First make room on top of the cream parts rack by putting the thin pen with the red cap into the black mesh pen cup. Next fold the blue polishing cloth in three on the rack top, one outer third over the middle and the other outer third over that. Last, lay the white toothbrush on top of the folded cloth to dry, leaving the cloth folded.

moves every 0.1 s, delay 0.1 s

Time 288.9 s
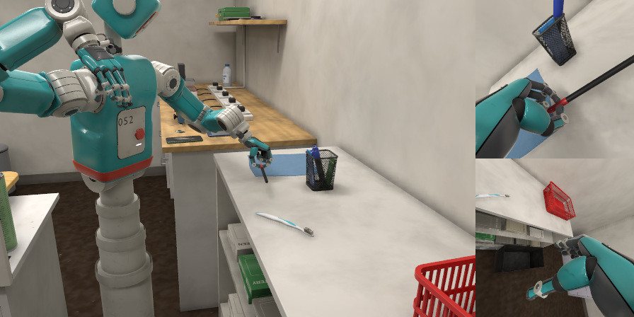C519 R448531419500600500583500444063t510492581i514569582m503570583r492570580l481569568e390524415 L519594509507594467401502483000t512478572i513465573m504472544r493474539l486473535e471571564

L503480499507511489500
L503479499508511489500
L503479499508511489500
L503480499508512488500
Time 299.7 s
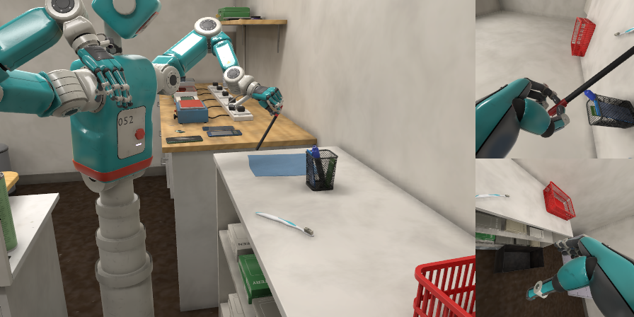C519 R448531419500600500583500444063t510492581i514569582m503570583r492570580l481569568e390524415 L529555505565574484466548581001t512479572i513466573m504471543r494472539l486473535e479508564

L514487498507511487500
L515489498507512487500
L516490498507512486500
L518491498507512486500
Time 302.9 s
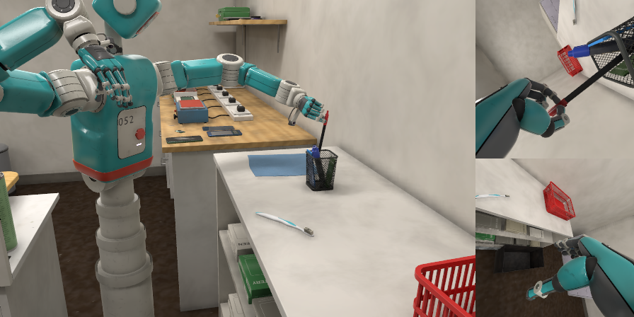C519 R448531419500600500583500444063t510492581i514569582m503570583r492570580l481569568e390524415 L559562502585538463535513593001t512479572i513466573m504471543r494472539l486473535e494533558

L498522500e507498488
L498516500t500497499i500503498e507498488
L498508501t500499500i500501500e505498492
Lt500501500i500499500
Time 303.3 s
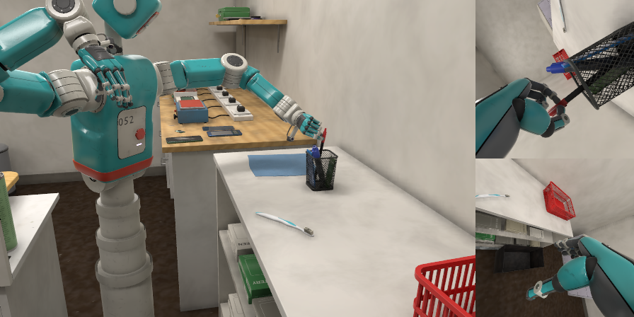C519 R448531419500600500583500444063t510492581i514569582m503570583r492570580l481569568e390524415 L558572501585538463535513593001t512479572i513466573m504471543r494472539l486473535e496533554

Lt500503500i500497500
Lt500505500i500495500
Lt499512500i499485500m500500503r500500501l500500501
Lt498507500i498486500m500500504
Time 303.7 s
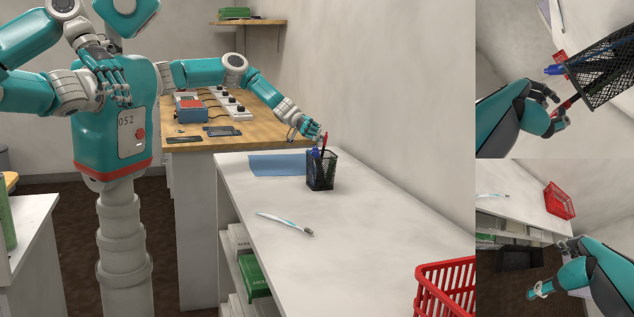C519 R448531419500600500583500444063t510492581i514569582m503570583r492570580l481569568e390524415 L558573502585538463535513593005t512482572i513463573m504471543r494472539l486473535e497533553

Lt499504500i498490499m500500504r500502503l500501503
Lm500500503
Lr500501502l500500502
Lr500500501l500500501
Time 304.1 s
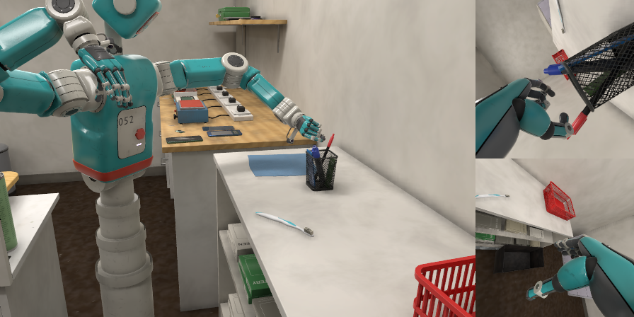C519 R448531419500600500583500444063t510492581i514569582m503570583r492570580l481569568e390524415 L558573502585538463535513593018t511489572i511450573m504471548r494474541l486474537e497533553

Lm500500501r500500501l500500501
Lr500500501
Lr500500502l500500501
hold
L497498501
L492494503501499504500
L486489506502498509500
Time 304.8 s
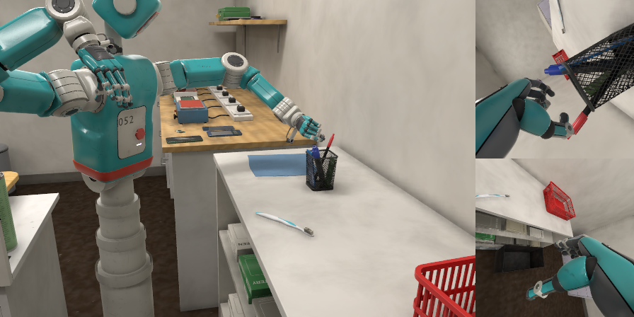C519 R448531419500600500583500444063t510492581i514569582m503570583r492570580l481569568e390524415 L558573502585538463535513593018t511489572i511450572m504471549r494474544l486474539e497533554

L483488509503497513500
L484490510504496516500
L487492510505495517500
L490493510505495517500
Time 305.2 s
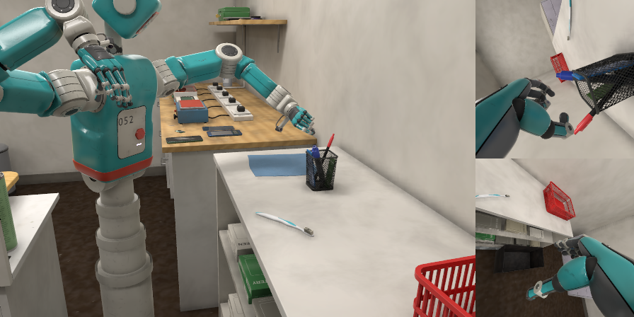C519 R448531419500600500583500444063t510492581i514569582m503570583r492570580l481569568e390524415 L552569505577556469527515595018t511489572i511450572m504471549r494474544l486474539e493526558

L491494510504495518500
L491495510504495518500
L491495510504495517500
L492495510504495517500e500478477
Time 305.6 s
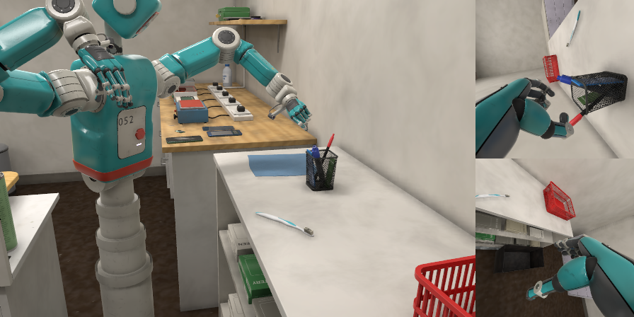C519 R448531419500600500583500444063t510492581i514569582m503570583r492570580l481569568e390524415 L548567510561576479517514598018t511489572i511450572m504471549r494474544l486474539e491515555

L492495510504495517500e501482476
L492496509504495517500e501488481
L493496508504496514500e501494489
L494497506503497510500e501498495
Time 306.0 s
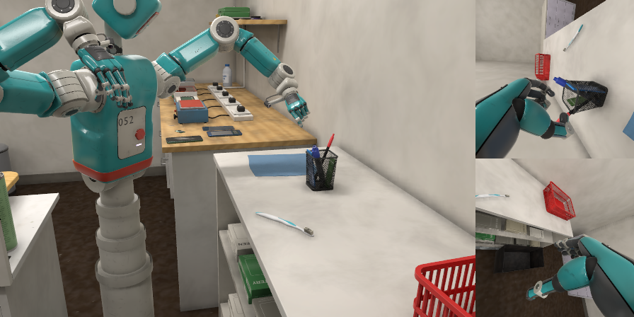C519 R448531419500600500583500444063t510492581i514569582m503570583r492570580l481569568e390524415 L545566514542590487506511599018t511489572i511450572m504471549r494474544l486474539e491507547

L496498504501499506500
hold
L499500500500500500500
hold
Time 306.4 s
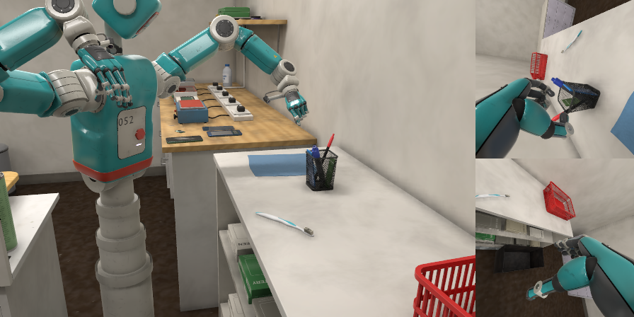C519 R448531419500600500583500444063t510492581i514569582m503570583r492570580l481569568e390524415 L543566515535593489504510599018t511489572i511450572m504471549r494474544l486474539e491506546

hold
Li500500501
Lt500501503i500498504m500500503
Lt500505507i500492508m499498514r500500509l501502504
Lt499513510i502485509m499484528r499494525l501500518
Lt500516507i503486506m499468529r498470535l498484531
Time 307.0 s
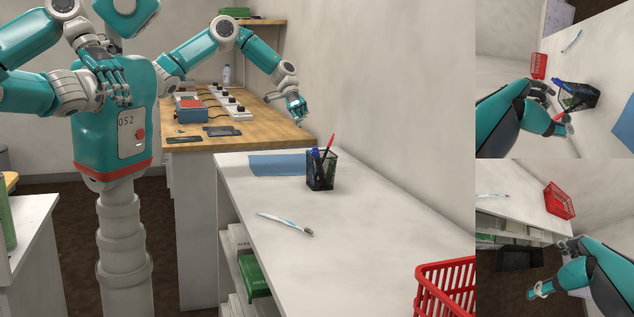C519 R448531419500600500583500444063t510492581i514569582m503570583r492570580l481569568e390524415 L544566515536593490504510599024t511492577i510444579m503471558r494475549l486475541e491506546

Lt499514502i502490501m500462519r498458527l495464527
Li502496499m499476506r499463512l495458511
Lm500486500r500482501l496471498
Lr500492499l500490496
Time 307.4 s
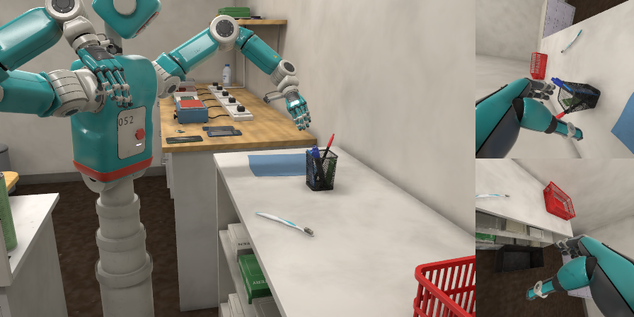C519 R448531419500600500583500444063t510492581i514569582m503570583r492570580l481569568e390524415 L544566515536593490504510599063t510507581i513433583m503434582r492433581l481436570e491506546

L498499501t500496501i500501500m500501500r500501499l500499499
L496500502501499504500t500493502i500499500
L495502504502498508500t500488503i500502501m500506501r500506500l500502501e503502497
L493503506503497512500t500492500i500507499m500506500r500505500l500507503e504504497
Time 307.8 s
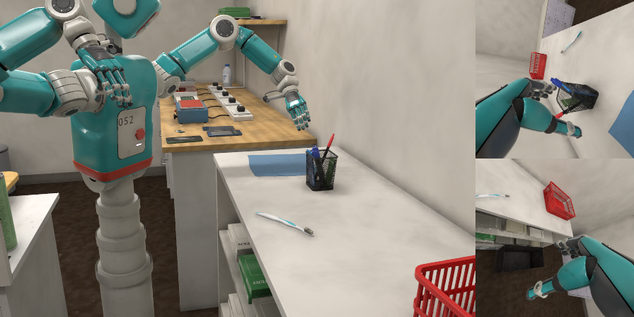C519 R448531419500600500583500444063t510492581i514569582m503570583r492570580l481569568e390524415 L543566516532594491502509600059t510503583i514435583m503434582r492434580l481435569e491506545

L492504508503496515500t500492499i500510499m500511500r500510500l500511503e504505496
L492505508504495516500i500508499m500512500r500511500l500511502e504505495
L492505508504495515500t500494499i500510500m500512500r500511500l500512500e506506495
L493504507503496513500t500490500i500511500m500511500r500511500l500505500e505506496
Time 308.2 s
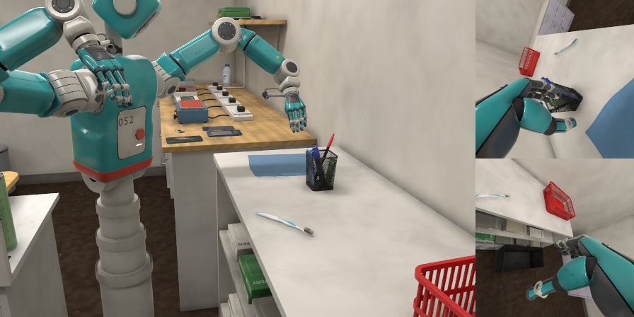C519 R448531419500600500583500444063t510492581i514569582m503570583r492570580l481569568e390524415 L540568519512599497495503600039t510494582i514444583m503446583r492445580l481446572e492508545

L494502505502498509500t500496500i500502500m500500499r500505500e504505497
L496501503501499505500t501489498i500504499m500502499r500505500l501503500e503504498
Lt500496500i500503500m500503500
Lt500499500i500502500m500500501
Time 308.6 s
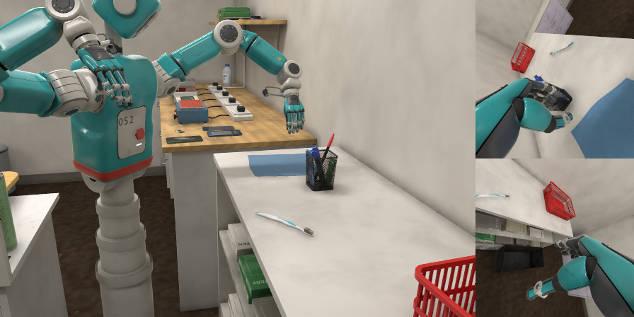C519 R448531419500600500583500444063t510492581i514569582m503570583r492570580l481569568e390524415 L538570521500600500492500600021t510483581i514453583m503452582r492454581l482453572e493509544

Lt500494499i500505499m500502500
Lt500498500i500502500
R499504500e505507498 L499504500t500501500i501500500m500501500e501507501
R499512500e508518496 L499512500t500496499i500502500m500502500e501515504
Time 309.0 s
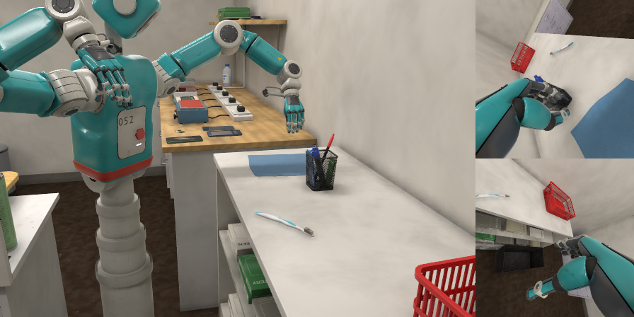C519 R448532419500600500583500444063t510492581i514569582m503570583r492570580l481569568e390524415 L538570521500600500492500600016t510481581i514456582m503454582r492455581l482454572e493509544

R500520500e509526495 L499519500t500502500i500499500e502522505
R500525500e507529496 L499525500m500501500e503525504
R499523501e505526497 L499523500e502524503
R498521501500500500500e505525497 L498521501e502523502
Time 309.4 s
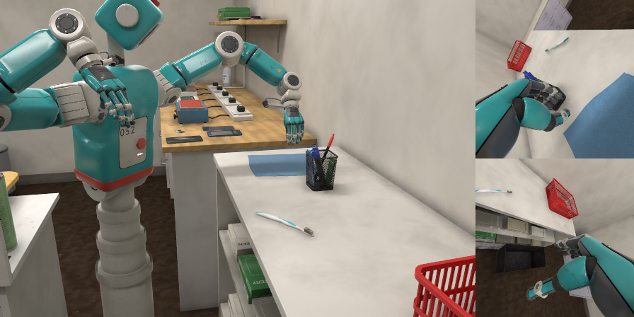C519 R448542419500600500583500444063t510492581i514569582m503570583r492570580l481569568e392537413 L538580520500600500492500600018t510482582i514455583m503455582r492455581l482454572e494520547

R498521501e507525497 L498520501e502522501
R499520500e507525497 L498518500e502521501
R499519500e507524497 L499518500e502521501
R498518501e508523497 L499517501e501521501
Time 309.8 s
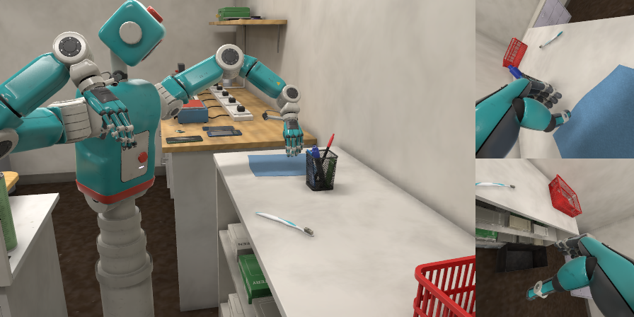C519 R448550419500600500583500444063t510492581i514569582m503570583r492570580l481569568e394545412 L538588520500600500492500600018t510483582i514455583m503455582r492455581l482454572e494526548

R498516501e511524496 L498515501e500520502
R498510501e513521496 L498510500e499516502
Re510511497 L498503500e500508501
hold
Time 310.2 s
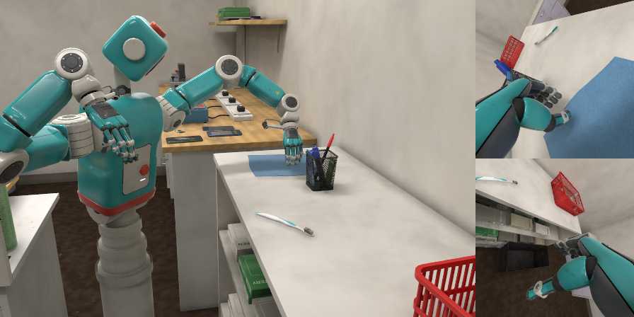C519 R448555419500600500583500444063t510492581i514569582m503570583r492570580l481569568e397554410 L538594521500600500492500600018t510483582i514455583m503455582r492455581l482454572e493534549

hold
hold
hold
R499500500 L500507497500499500500
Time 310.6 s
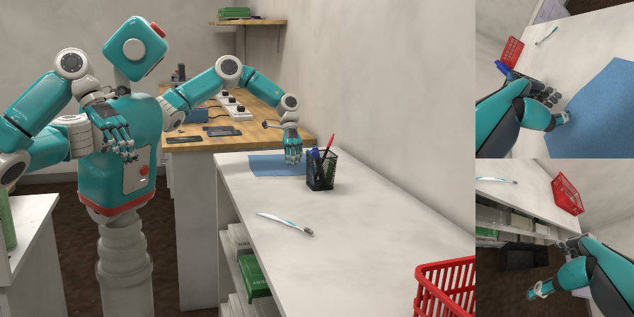C519 R448555419500600500583500444063t510492581i514569582m503570583r492570580l481569568e398555410 L538593521500600500492500600018t510483582i514455583m503455582r492455581l482454572e493534549

L501514495
L501516495500499500500
L500515497500499500500
L499513499
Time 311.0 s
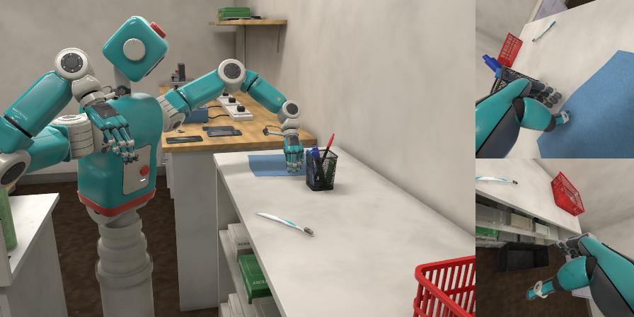C519 R448555419500600500583500444063t510492581i514569582m503570583r492570580l481569568e398555410 L539599519500600500490500600018t510483582i514455583m503455582r492455581l482454572e495537549

L499510500
hold
Lr500504500l500503500
Lt501493499i500504500m500502500r500505500l500505500
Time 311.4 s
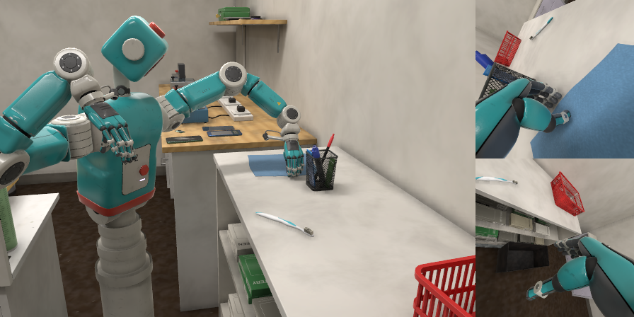C519 R448555419500600500583500444063t510492581i514569582m503570583r492570580l481569568e398555410 L539601518500600500490500599018t510483581i514455582m503455582r492455581l482454572e496539548

L499503501t501486496i500507498m500503499
Lt502481494i500509498m500505499
Lt501490497i500507498m500503499r500502500l500502500
Lt499506503i500500501m500500501r500502500
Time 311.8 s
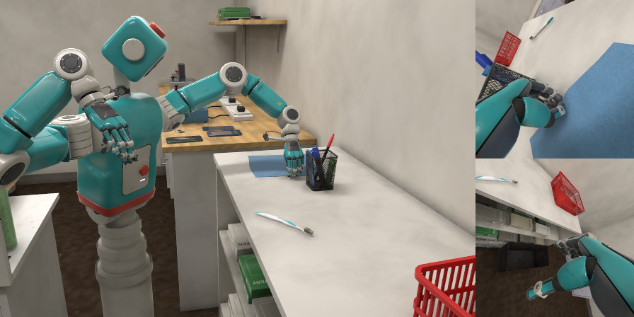C519 R448555419500600501583500444063t510492581i514569582m503570583r492570580l481569568e398555410 L539602518500600500490500600000t512468577i514461581m503459581r492460580l482459572e497539548

L498501502r500503500l500503500
Lm500500501
Lt500499500i500501500m500502500r500502500l500502500
L499502502501500500500t501492497i500505499m500504500
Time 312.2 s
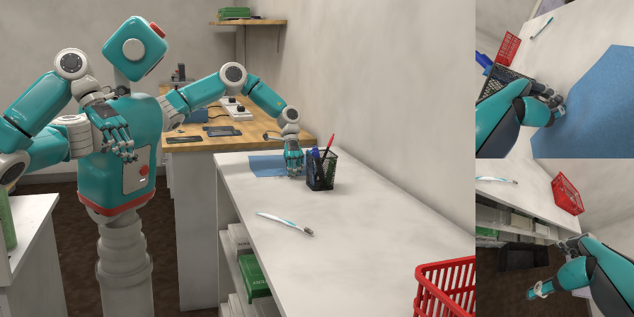C519 R448555419500600500583500444063t510492581i514569582m503570583r492570580l481569568e398555410 L539602518500600500490500599004t510473580i514461582m503459582r492463580l482461572e496539548

Lt502486493i500508497m500505498r500501500l500501500
Li500509497m500505499r500501500l500501500
L498498503498500500500r500502500l500502500
L498492505495500499500t501493497
